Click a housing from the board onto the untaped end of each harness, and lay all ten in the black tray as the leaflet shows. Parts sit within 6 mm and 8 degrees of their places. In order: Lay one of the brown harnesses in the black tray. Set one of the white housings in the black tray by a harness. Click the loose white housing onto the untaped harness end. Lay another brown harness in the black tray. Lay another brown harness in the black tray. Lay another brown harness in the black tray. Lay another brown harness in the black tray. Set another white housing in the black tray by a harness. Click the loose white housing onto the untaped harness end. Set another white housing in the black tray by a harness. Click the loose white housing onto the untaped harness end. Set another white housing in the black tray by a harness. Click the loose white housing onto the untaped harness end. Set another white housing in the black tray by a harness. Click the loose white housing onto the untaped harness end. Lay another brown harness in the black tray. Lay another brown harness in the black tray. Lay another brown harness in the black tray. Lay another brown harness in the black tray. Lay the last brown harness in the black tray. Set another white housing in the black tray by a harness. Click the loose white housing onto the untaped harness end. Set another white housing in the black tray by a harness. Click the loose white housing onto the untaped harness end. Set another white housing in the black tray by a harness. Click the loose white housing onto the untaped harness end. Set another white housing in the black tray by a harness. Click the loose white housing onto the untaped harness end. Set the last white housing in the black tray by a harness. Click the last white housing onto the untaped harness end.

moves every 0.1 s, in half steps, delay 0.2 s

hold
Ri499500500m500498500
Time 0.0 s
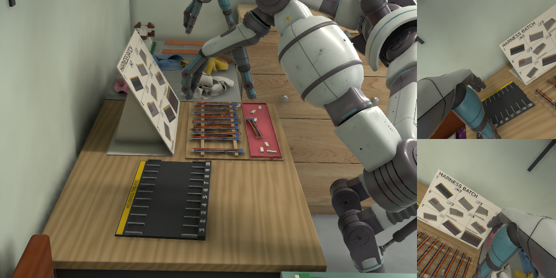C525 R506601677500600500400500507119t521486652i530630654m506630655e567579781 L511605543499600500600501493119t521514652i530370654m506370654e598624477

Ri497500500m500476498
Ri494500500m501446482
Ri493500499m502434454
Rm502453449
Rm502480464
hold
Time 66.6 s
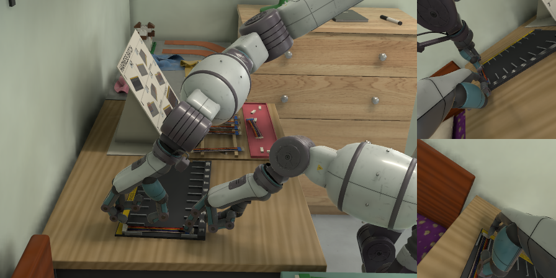C525 R464668499505600500400505505026t524526633i525590635m509554593e541587599 L513670492493600501600507496000t544404617i541361648m507450581e644621434

hold
R490504500
R478506498 Li498520506
R476512499
R486518499 Li498521506
R494522501
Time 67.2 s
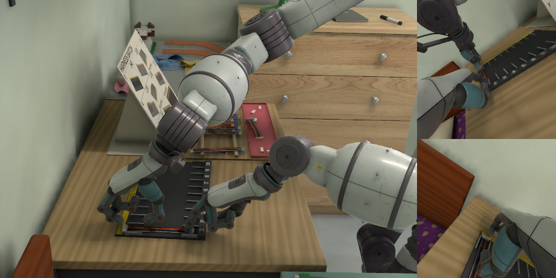C525 R462668499505600500400505505026t524526633i525590635m509554593e541587598 L513669492493600501600507496000t544404617i540362649m507450581e644621434

R498518499
R498512499
Li498522506
hold
hold
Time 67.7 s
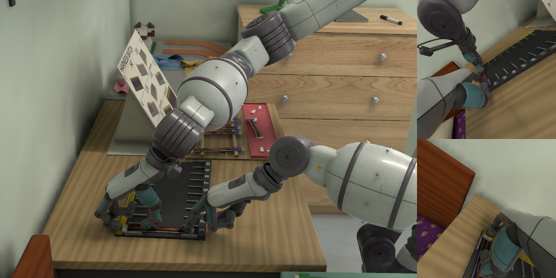C525 R461672500505600500400505505026t524526633i525590635m509554593e542588596 L512669492493600502600507496000t544404617i540362649m507450581e644621434

R504504498500500503500i500500501 L507528498i498522505
R512504497 Li498523505
R515506497501500506500
R514508498499500507500 Li498523506
R513508500501500506500 Li498523506
R508508499 Li498523506
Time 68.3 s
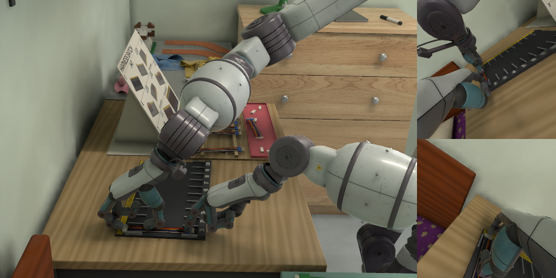C525 R463672499502600500400502505026t524526633i525591635m509554593e543589597 L512669492493600502600507496000t544404617i540364649m507450581e644621434

R504510498
Rt499498501i500497499
Rt500498502i501496499 Li498520505
Rt500497502 Li498519505
Ri501495499
R506510499e498500506 Li498518505
R513510500i500494498e498502509 Li498517505
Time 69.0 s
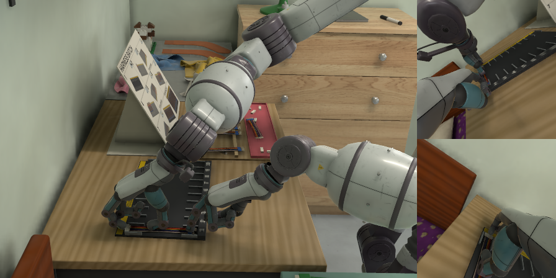C525 R464672499500600500400500505026t524527633i525593636m509554593e543590599 L513669492492600502600508496000t544404617i540367650m507450581e644621434

R518512499t500496502e501506508
R520512498i500492498e505508506 Li498516504
R522514497i501490498e505508506 Li498515504
R522516497i501489497
Ri502487497 Li498512503
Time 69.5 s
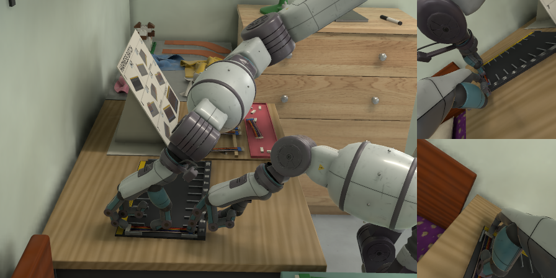C525 R467672499499600500400499505029t524526633i524596636m509554593e543590600 L513669492492600502600508496000t544404617i540368651m507450581e644621434

Rt500495501
R504516498i502484496 Li498511503
R498516499i502483496 Li498510502
R497516498i502482496 Li499509502
R498516499t501498502i502483496 Li499508502
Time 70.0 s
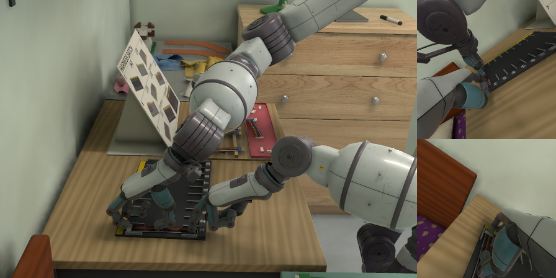C525 R468672499499600500400499505032t524524633i524598636m509554593e543590600 L513669492492600502600509495000t544404617i539369651m507450581e644621434

R498514499i502483495
R497514498500500497500t501500502
R497512498501500493500i502484495 Li499508503
R495510496500498490500t501501501
R487508497500498487500i502487495 Li499507502
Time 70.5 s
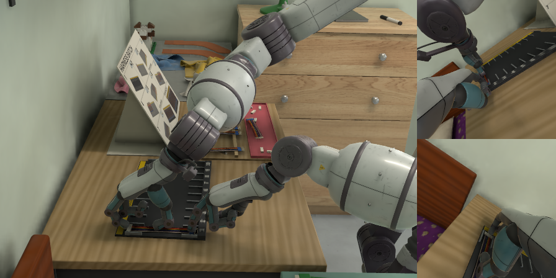C525 R466671499501600499400501505031t524522634i524592635m509554593e542589599 L513669492492600502600508495000t544404617i540367650m507450581e644621433

R480506497500500487500t500502500 Li499506502
R485504496499500492500i501492497 Li500505502
Rt499501499i500497499
Ri499501500 Li500504502
Ri499503501
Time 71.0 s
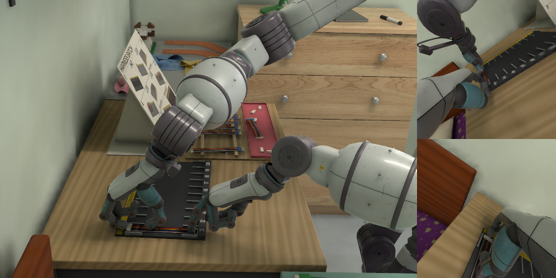C525 R463672499510599499401510504024t525523634i526582632m509554593e542588596 L513669492492600502600508495000t544404617i540367651m507450581e644621433

R498506499i499504502 Li499504501
Ri499506503 Li499504501
Ri499507502
Ri499506501 Li499503501
hold
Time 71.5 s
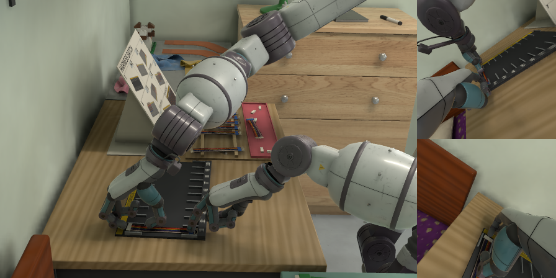C525 R463671499510600499401510504026t524524633i525586634m509554593e542588596 L513669492492600502600508495000t544404617i540366650m507450581e644621433

hold
Li499506503
Li499507503
Li499508503
R496504499500500503500
R494504498501500506500 Li499509504
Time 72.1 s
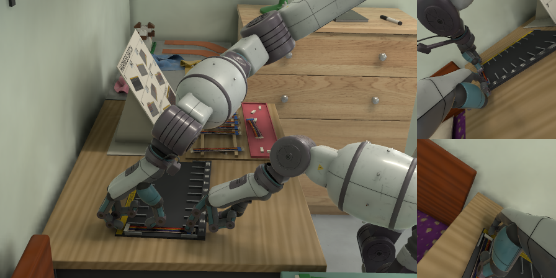C525 R463671499510599499401510504029t524524633i524592635m509554593e542588596 L513669492493600502600507495000t544404617i540361649m507450581e644621434

R493506499501500506500
R493506499 Li499510504
R493506499 Li500509503
hold
Li500509503
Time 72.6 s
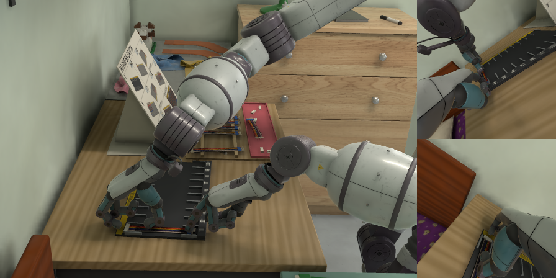C525 R462671499506600500400506504029t524524633i524592635m509554593e542588596 L513669492493600502600507495000t544404617i540362649m507450581e644621434

Li499510504
hold
Li499511504
Li499510503
hold
R498508499 Li499511503
Li499512504
hold
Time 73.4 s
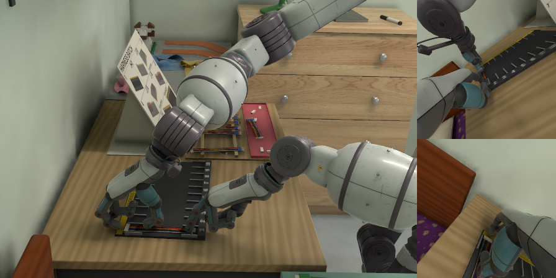C525 R461671499506600499400506504029t524524633i524592635m509554593e542588596 L513669492493600502600507495000t544404617i540362649m507450581e644621434

hold
R506508499500500503500 Li499513504
R512510497499500507500t500504499i500496499m500500499
R517512498500500510500t500509498i501491498m500500496e503508512 Li498513505
R517512498501500508500t501513497i502487496e501506511 Li498513505
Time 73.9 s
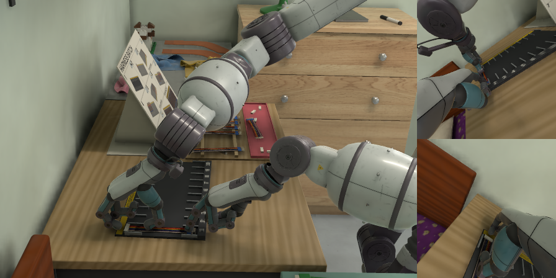C525 R462672499505600499400505504029t524524633i524593635m509554593e542588596 L513669492493600502600507496000t544404617i540363649m507450581e644621434

R514512498501502506500t501498502i500500501m500500502 Li498514505
R520514498t500494502
R525512497t500490503 Li499513504
R524516498t499492502
R524518498i501491500
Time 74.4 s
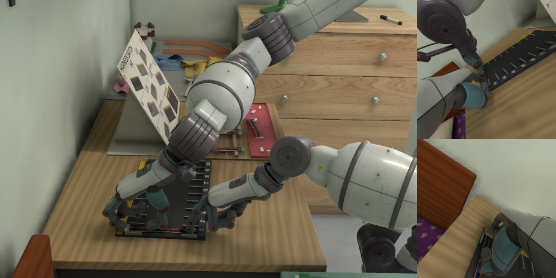C525 R466672499499600499400499505025t524529632i524596635m509554593e543590599 L513669492493600502600508495000t544404617i540363650m507450581e644621434

R524520498t500496501i501487499
Ri501484498
R516520499502500497500i502480497
Ri502477497
Rt502499501i503475496
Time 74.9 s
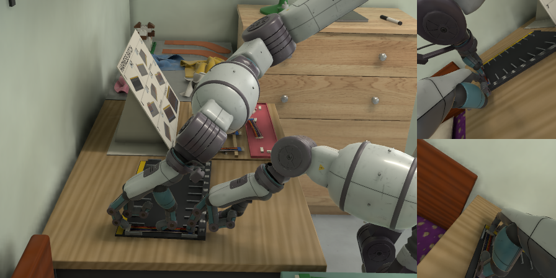C525 R469671499497600499400497505035t524524633i523603637m509554593e543591601 L513669492492600502600508495000t544404617i540365650m507450581e644621434

Rt501500501i503473495
Ri504472493 Li499510503
Rt501501501i504471492
Rt500506501i502480497m500500498 Li499509503
R514522498501498496500t500514498i502477495m500499496 Li499508503
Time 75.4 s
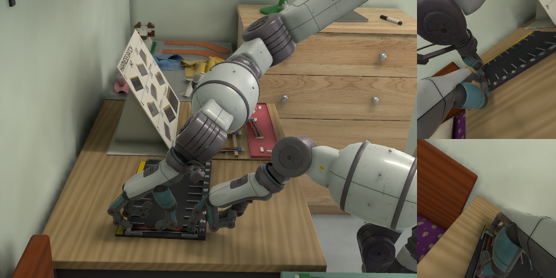C525 R468671499497600500400497505033t525524633i524601637m509554593e543591601 L513669492492600502600508495000t544404617i540366650m507450581e645621433

R515522497501494496500t501520496i504471492 Li500507502
R514522498501490496500t501515496m500500496
R517520498499488494500t501507496i505472490m500500496 Li500507502
R518520496499490494500t499483503i501490498m500501504 Li500506502
Rt498480504i501489498
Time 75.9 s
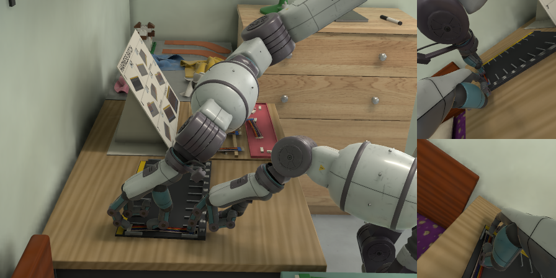C525 R468671499497600500400497500012t525543630i524598637m509554588e543590602 L513669492492600502600508495000t544404617i540366650m507450581e645621433

Rt498481504i501487498
Rt499488502i502483497 Li499505502
Ri503480496
R497504498500500500500i503478495 L497504498500500500500
Rt500498501i503476495 L497504498i500505502
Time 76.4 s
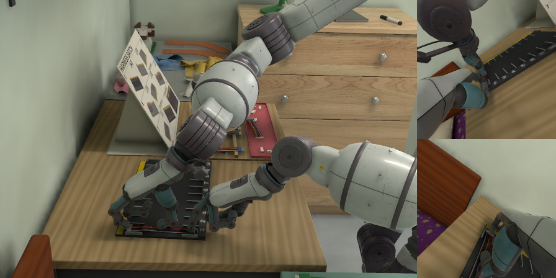C525 R469671499497600499400497497035t524523633i523602636m509555593e543591604 L513669492492600502600508495000t544404617i540365650m507450581e644621434

Rt501501500i503477494 Li500502501
R507506498t501502500i503483494
Rt501503500i502490496
Rt500504500i501494498 Li500498500
R508510499i500497499
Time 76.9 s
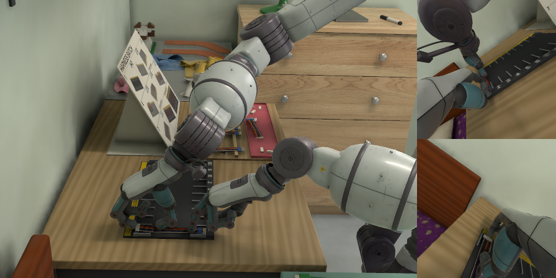C525 R468671499497600499400497497026t524522633i526582632m509555593e542590604 L513669492490599502599510495000t544404617i540370652m507450581e645621433

R517518498501500496500t500502500i500499500
R525524497502498494500t500501500i499500500 Li500495498
R522522497501498496500i500499500 Li500494497
Ri500498500 Li500494497
Ri500497500
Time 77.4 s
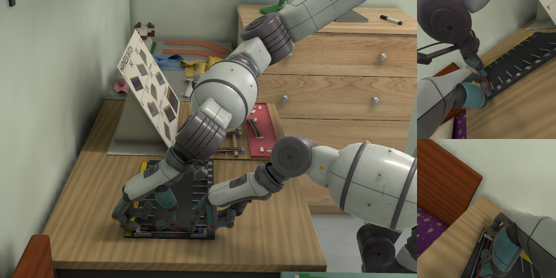C525 R470672499499600500400499496023t524527632i525587634m509555593e543591603 L512669492491600502599509495000t544404617i540367651m507450581e645621433

Rt500497502
Ri500496500
Rt500496503i500496500
L500502500500500497500
Rt500495503i500496500 L506496502499498494500
L512488504499496492500i500500501
Rt500495503i500497500 L519488508499492489500i500501501
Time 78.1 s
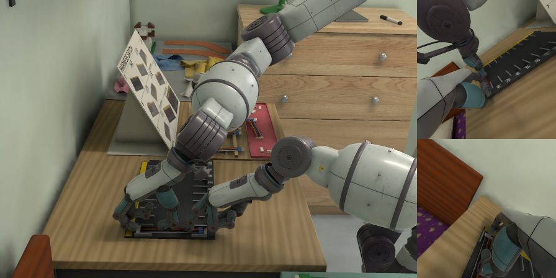C525 R470672498499600500400499496024t524528632i525590635m509555593e543591604 L513669492492600502600508495000t544404617i540363649m507450581e644621434

Rt500495503 L524496508497492488500
Rt500495503 L522514504
Rt500494503 L513526500498498496500i500501500
L510532497i500501500
Rt501494502 L512538497i500503501
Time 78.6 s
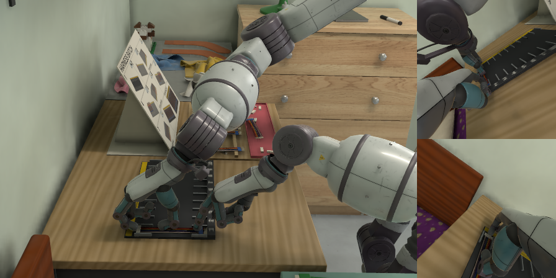C525 R470672498500600500400500496025t524527633i525590635m509555593e543591604 L518668494500600500600500500000t544404617i540362649m507450581e644622435

Rt501494502 L508536496i500506502
Li500507503
hold
hold
R510520500 Li499510504
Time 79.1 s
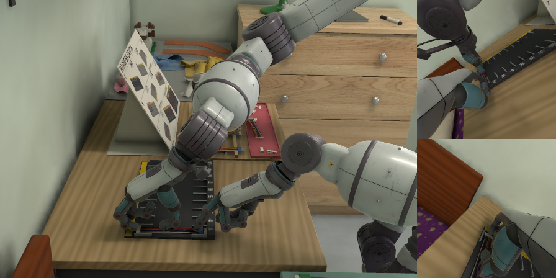C525 R471672498499600500400499496027t524525633i524592635m509555593e543591603 L519670494494600501600506501000t544404617i541356646m507450581e649622436

R517520501500498500500t501496503i501495499 Li499511505
R521520499501496498500i501494499 Li499512505
R523522500501496498500i501491499 Li499513505
R526522500501496498500 Li499514506
R527522501501496498500i502486498 Li499515506
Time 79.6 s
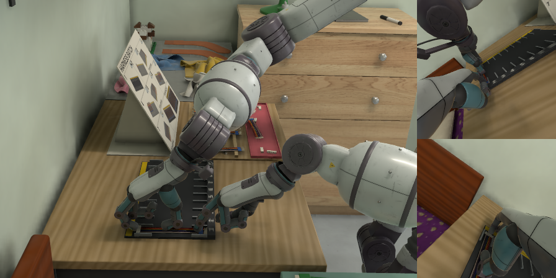C525 R472672498499600499400499495030t525525634i524596636m509555593e543591605 L519670494494600501600506501000t544404617i541357646m507450581e649622436

R523524500i502483497 Li499516506
R518524499t500497501i503479496 Li498518506
Ri503476495 Li498518507
Ri504474494 Li498519507
Rt500498500i504473493 Li498519507
